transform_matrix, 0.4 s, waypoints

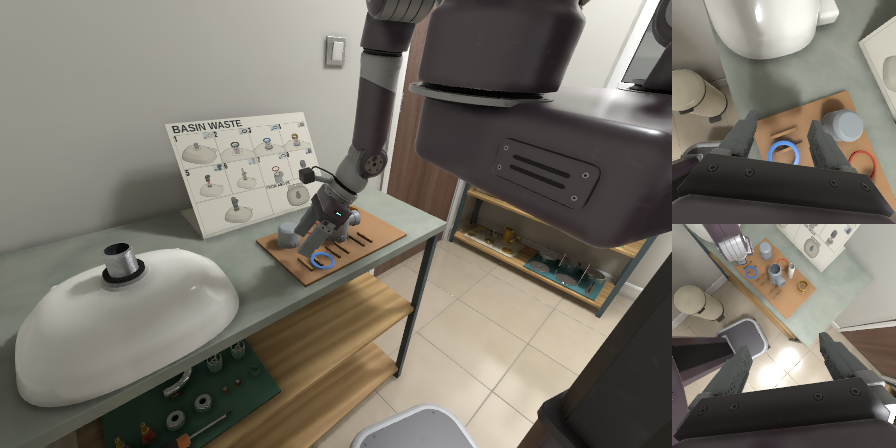R 319 -139 418, 26 35 -90, 94 -31 15, 94. L 355 267 87, 11 55 -83, 98 -18 0, 70. Camera -181 443 458, 78 -37 -50, -39 -92 6
right matrix: 0.223 0.940 0.259 0.319 0.887 -0.306 0.347 -0.139 0.405 0.152 -0.902 0.418; gripper: 0.094
left matrix: 0.150 0.983 0.106 0.355 0.817 -0.184 0.546 0.267 0.556 0.004 -0.831 0.087; gripper: 0.070

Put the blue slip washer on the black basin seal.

right matrix: 0.224 0.939 0.260 0.319 0.886 -0.308 0.347 -0.140 0.406 0.153 -0.901 0.418
left matrix: 0.252 0.944 0.212 0.363 0.737 -0.329 0.590 0.212 0.627 0.007 -0.779 0.064
